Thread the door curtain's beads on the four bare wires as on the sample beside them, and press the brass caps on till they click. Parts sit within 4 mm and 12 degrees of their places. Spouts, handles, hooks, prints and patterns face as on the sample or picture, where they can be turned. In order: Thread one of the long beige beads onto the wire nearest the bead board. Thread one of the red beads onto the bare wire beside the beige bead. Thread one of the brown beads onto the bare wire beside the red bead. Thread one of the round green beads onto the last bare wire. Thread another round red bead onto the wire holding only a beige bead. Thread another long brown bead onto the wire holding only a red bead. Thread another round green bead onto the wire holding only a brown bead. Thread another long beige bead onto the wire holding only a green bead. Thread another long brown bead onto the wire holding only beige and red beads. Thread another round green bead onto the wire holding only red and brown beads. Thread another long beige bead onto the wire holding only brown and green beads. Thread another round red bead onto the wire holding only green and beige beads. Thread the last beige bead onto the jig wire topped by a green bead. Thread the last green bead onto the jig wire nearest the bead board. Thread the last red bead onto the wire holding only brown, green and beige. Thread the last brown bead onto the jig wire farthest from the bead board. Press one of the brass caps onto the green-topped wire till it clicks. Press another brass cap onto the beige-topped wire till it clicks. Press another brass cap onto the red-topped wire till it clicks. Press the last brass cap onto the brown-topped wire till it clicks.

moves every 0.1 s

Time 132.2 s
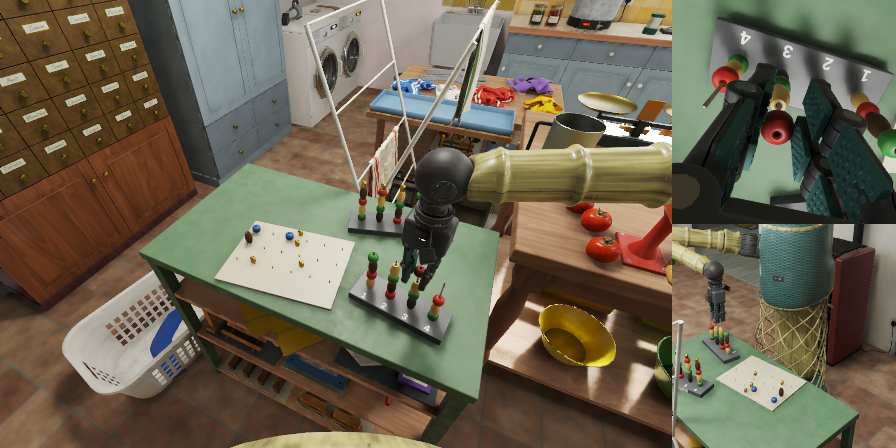C543 R541628354500600500416500555023e653550316 E500543

R499518500
R499513500
R500506500501500500510
R500502500
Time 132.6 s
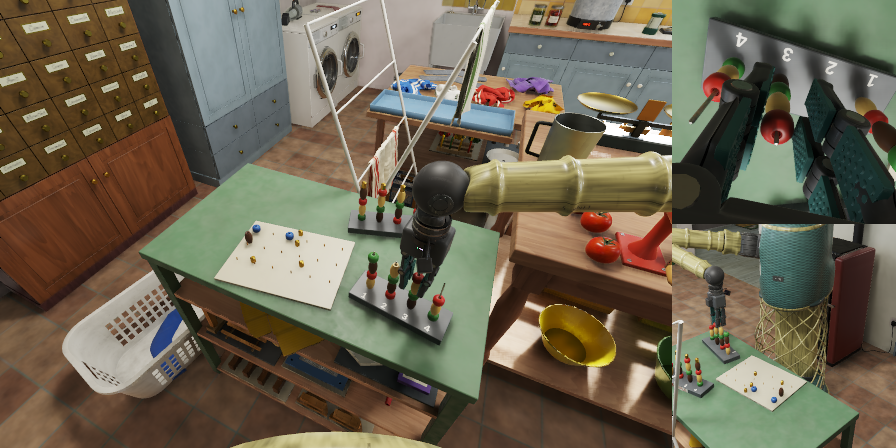C543 R541633354500600500416500555033e653552317 E500543

hold
hold
hold
hold
R495498492
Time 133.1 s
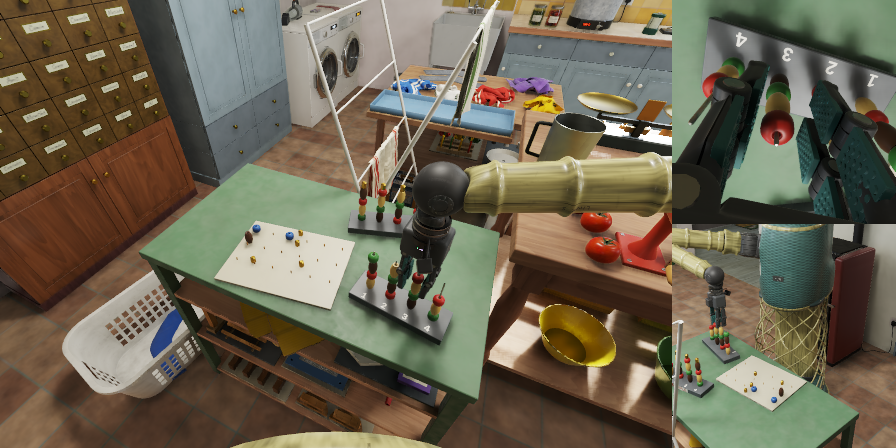C543 R541633354500600500416500555033e653552317 E500543

R488496485
R476495482
R465496484500500500497e476494525
R457499495e464495534
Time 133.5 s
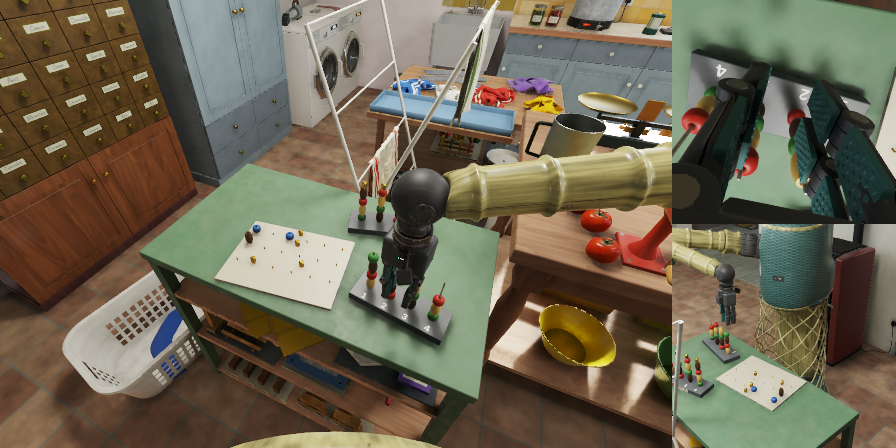C542 R529632347500600501416500555030e646550323 E500543

R453503508e457496538
R452505517e453499538
R454506523
R456507527
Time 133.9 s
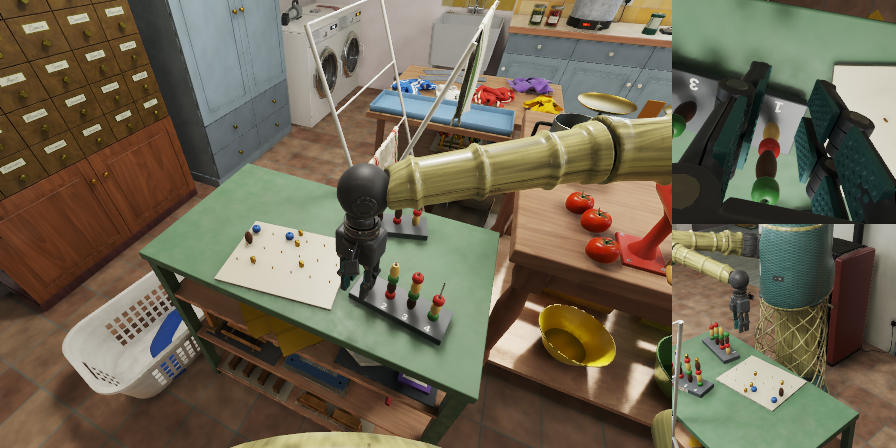C543 R509634355500600500416500555030e627549340 E500543

R457508529
R458507530
R459507531e459508522
R460508532e460510520
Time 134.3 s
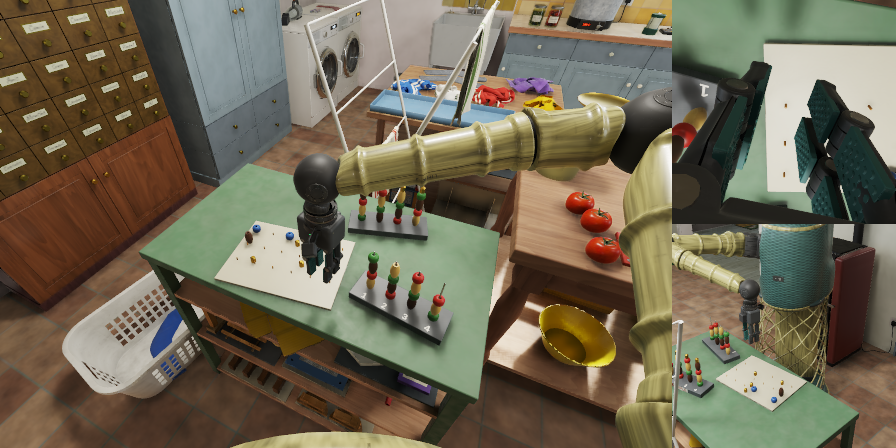C543 R490637368500600500416501555030e608550351 E500543

R461509534e461510518
R461509534
R461509534
R461509535
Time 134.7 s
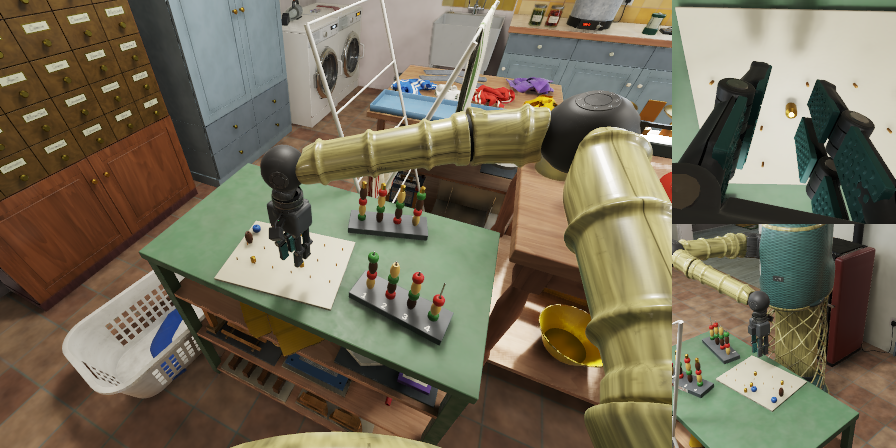C543 R473641383500600500416500555030e590554358 E500543

R462509535
R462509535
R462509535
R463509535
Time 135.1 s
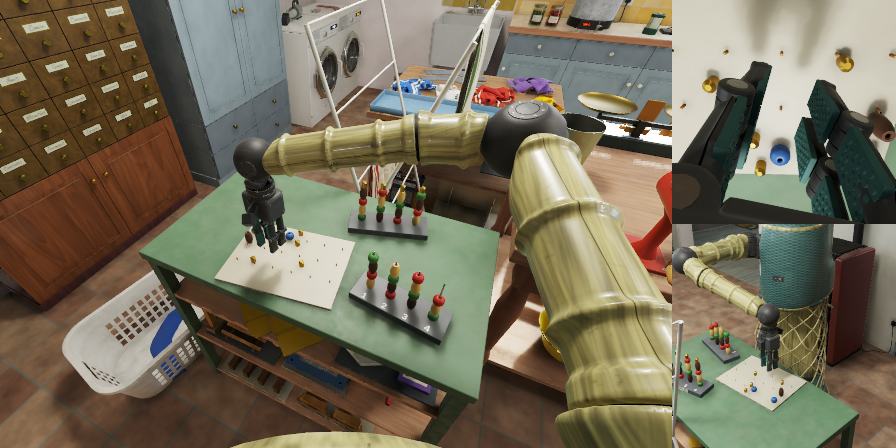C543 R456646397500600499416501555030e570559363 E500543

R463509536
R464509535
R466509531
R474507525
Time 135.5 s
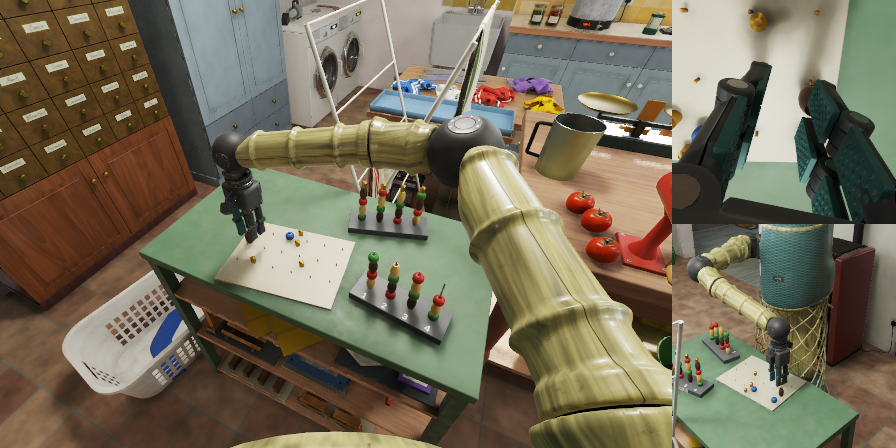C543 R441650411500600499416501555030e550566364 E500543

R483504517
R493502509
hold
R501499501
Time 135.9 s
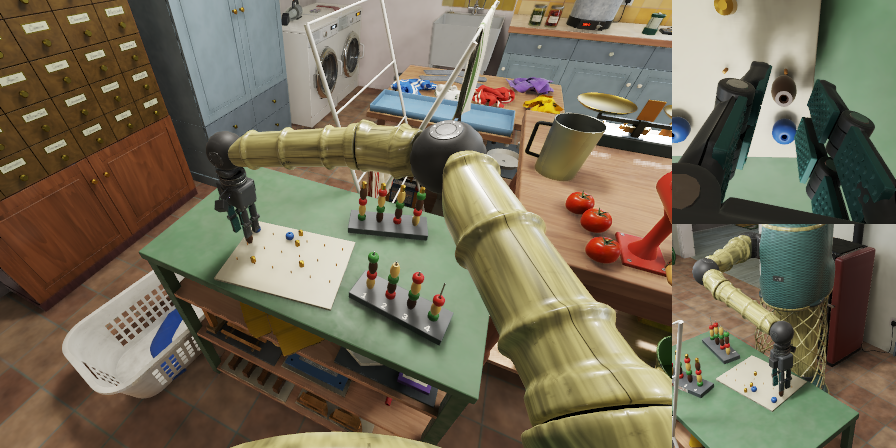C543 R438651414500600500416500555030e544568364 E500543

hold
hold
hold
R501500500
R501500501
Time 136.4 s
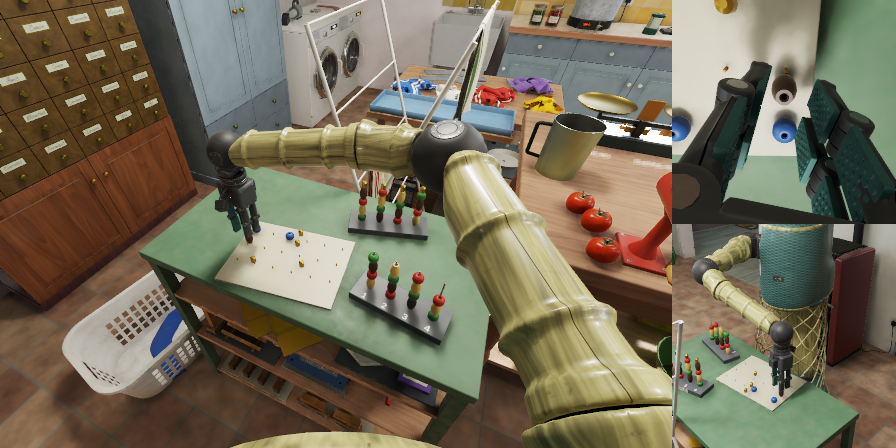C543 R438650415500600500416500555030e544568364 E500543

hold
R500500500
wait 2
R500509499
R500518498
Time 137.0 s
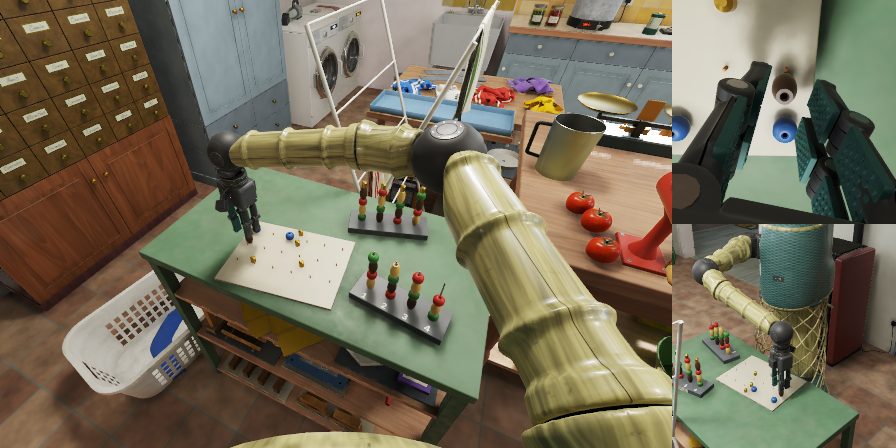C542 R438652415500600500416500555030e544568364 E500543

R499520499
R499515500
R500509499
R501504500
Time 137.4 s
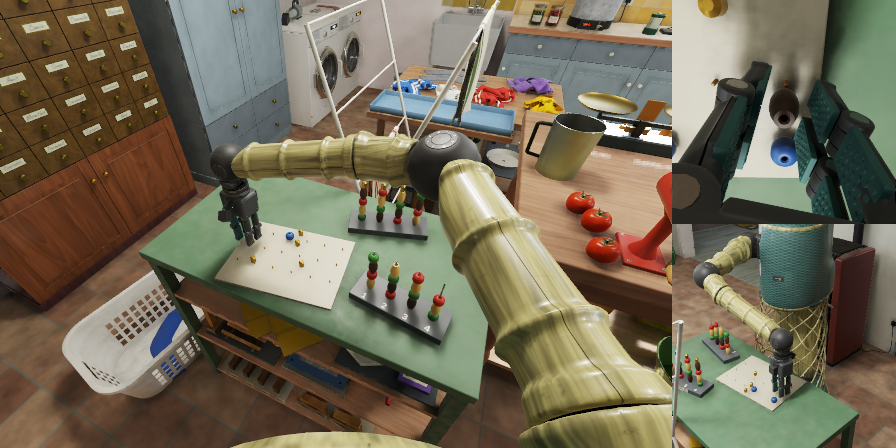C543 R438659414500600500416500555030e544572364 E500543

R500502500
hold
R500500500500501500483
hold
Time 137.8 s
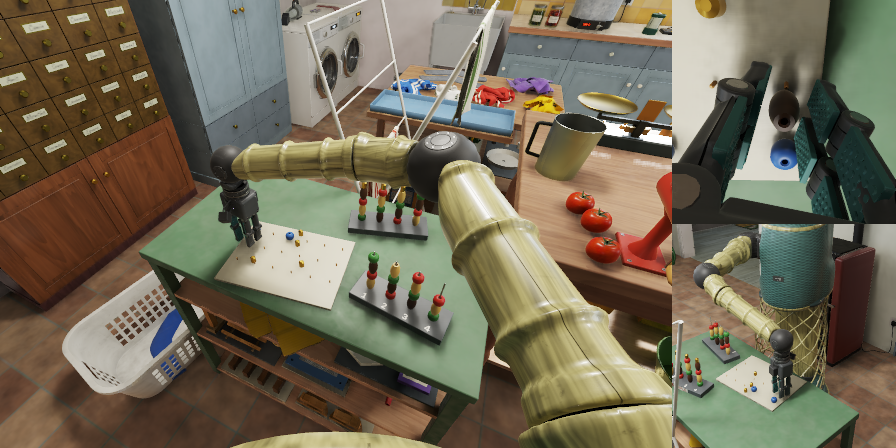C543 R438659414500600500417500555030e543572364 E500543

hold
hold
hold
hold
R500490499
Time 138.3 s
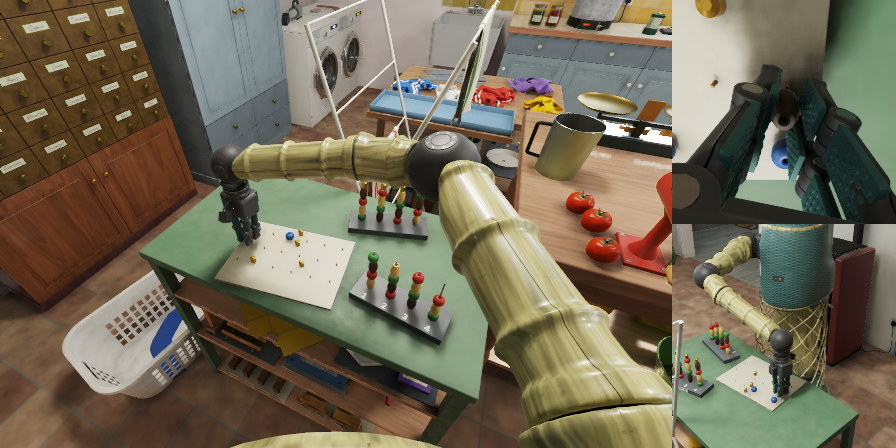C543 R438659414500600500417500555017e543572365 E500543

R502479498
R510468495
R520462489
R530462484
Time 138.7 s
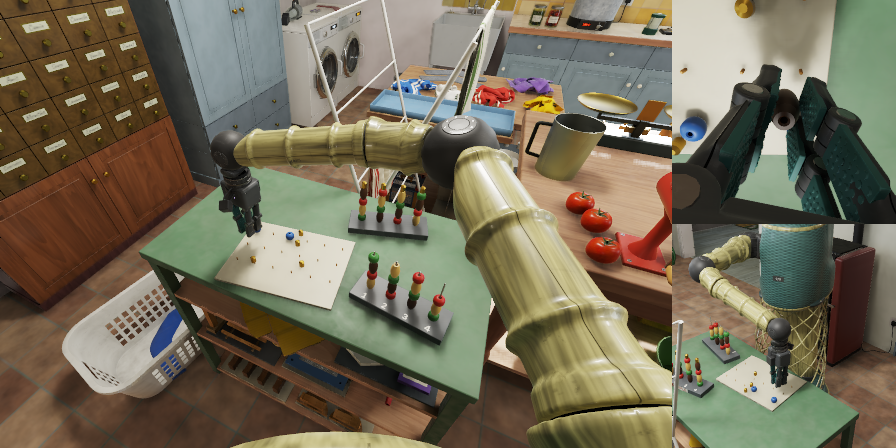C543 R442647412500600501417499555017e550564364 E500543

R536467481e542480498
R541473479
R543476478
R544479477
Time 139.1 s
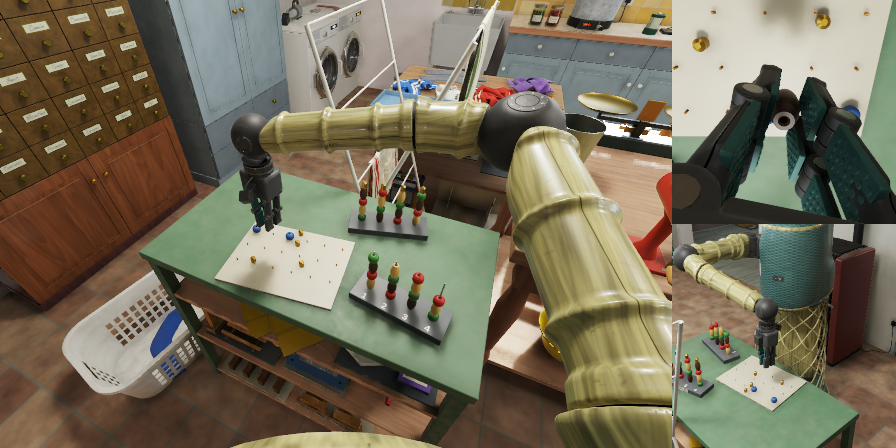C543 R459634403499600501417499555017e571555362 E500543

R545481476
R545483475
R546485476
R546487476
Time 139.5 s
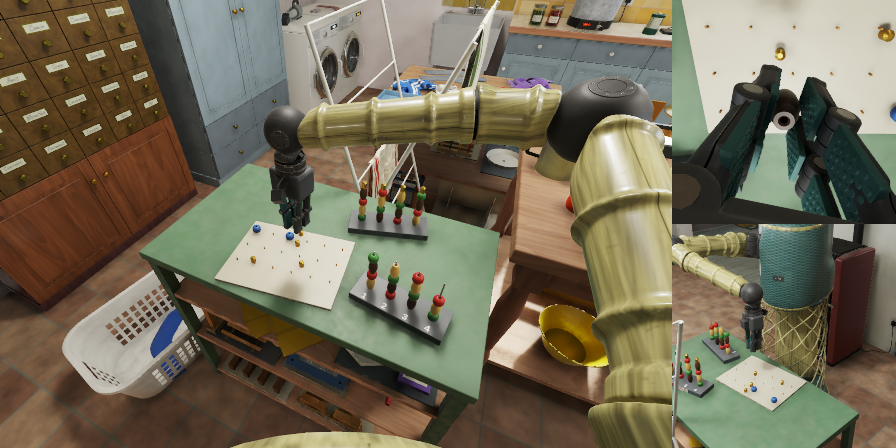C543 R479627393499600501417499555017e592549356 E500543

R546487475e546495482
R547488475
R548490475498500499500
R547491475
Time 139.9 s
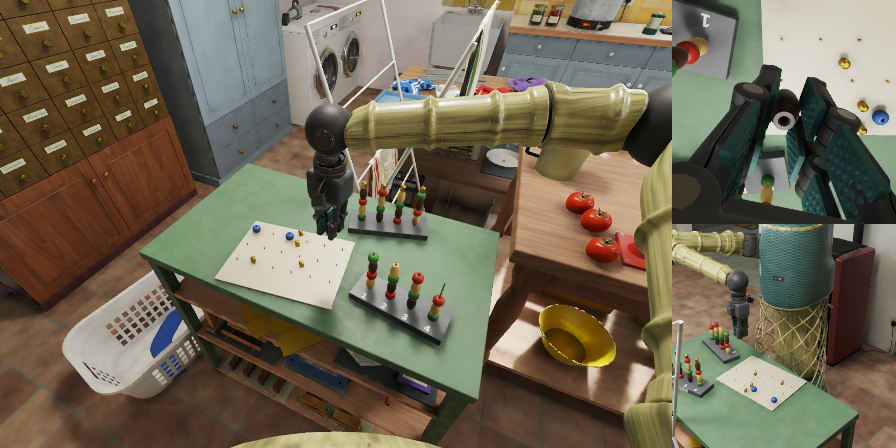C543 R499622382499600501417499555017e613546347 E500543

R547492475
R547493475
R548493475e546503468
R548495474
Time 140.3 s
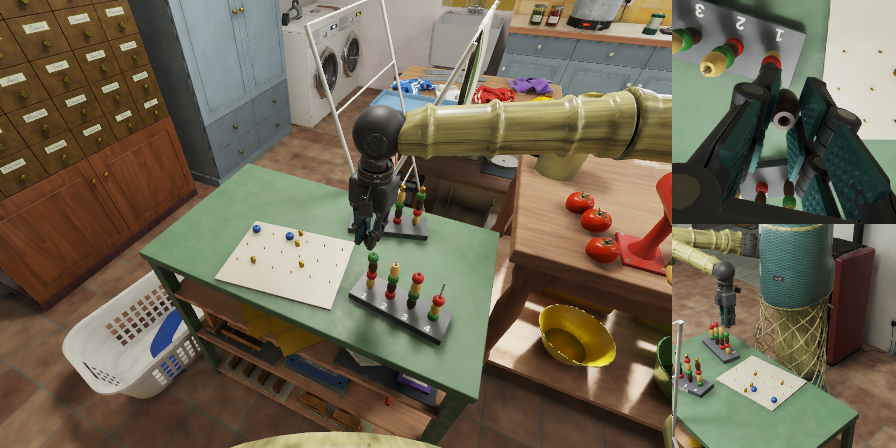C543 R520618371500600500417500555017e633545334 E500543

R548497474
R548498475
R547500475
R546504475e539514458
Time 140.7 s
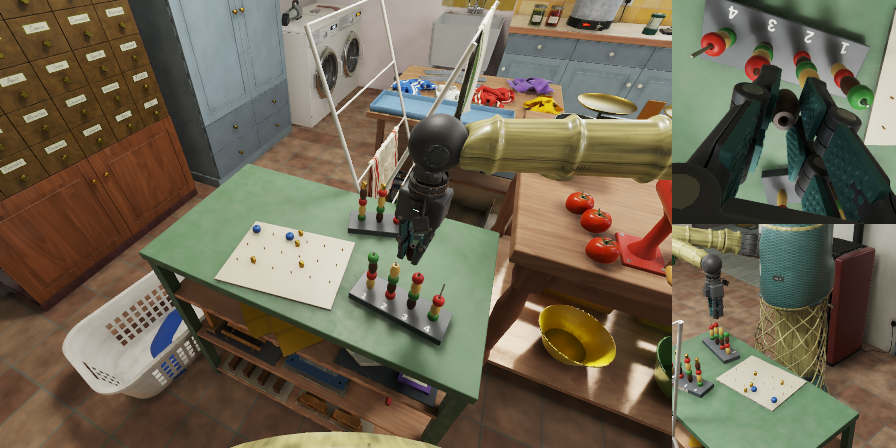C543 R540617360500600500417500555017e652548317 E500543

R543507477e535517459
R533509483
R521509489
R509506495
